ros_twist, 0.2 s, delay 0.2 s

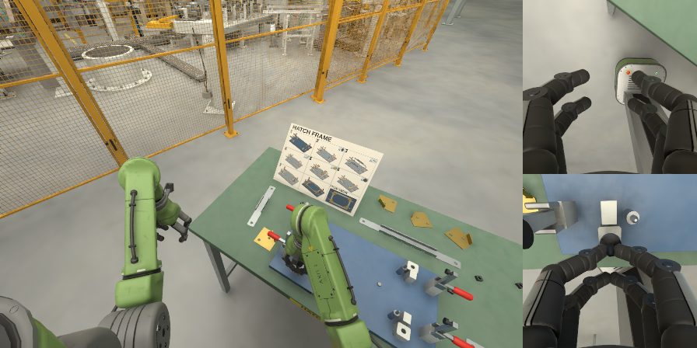R 413 -94 967, 0 0 -100, -49 -87 0, 5, tips 18 -9 146, 18 12 146, -18 6 145, -18 -6 145. L 437 298 1081, 0 0 -100, 0 -100 0, 46, tips 18 31 147, 18 -31 147, -18 -31 147, -18 31 147. Base. Camera 114 6 1671, 71 4 -70, 6 -100 0

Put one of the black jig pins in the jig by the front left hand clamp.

right_twist: {linear: {x: -0.005, y: 0.004, z: -0.018}, angular: {x: 0.00, y: 0.00, z: 0.00}}
right_gripper: {position: 0.000}
right_thumb: {thumb_x: 0.000, thumb_y: 0.000, thumb_z: 0.000}
right_index: {index_x: 0.000, index_y: 0.000, index_z: 0.000}
right_middle: {middle_x: 0.000, middle_y: 0.000, middle_z: 0.000}
right_ring: {ring_x: 0.000, ring_y: 0.000, ring_z: 0.000}
left_twist: {linear: {x: 0.000, y: 0.000, z: 0.000}, angular: {x: 0.00, y: 0.00, z: 0.00}}
left_gripper: {position: 0.046}
left_thumb: {thumb_x: 0.000, thumb_y: 0.000, thumb_z: 0.000}
left_index: {index_x: 0.000, index_y: 0.000, index_z: 0.000}
left_middle: {middle_x: 0.000, middle_y: 0.000, middle_z: 0.000}
left_ring: {ring_x: 0.000, ring_y: 0.000, ring_z: 0.000}
cmd_vel: {linear: {x: 0.000, y: 0.000}, angular: {z: 0.00}}
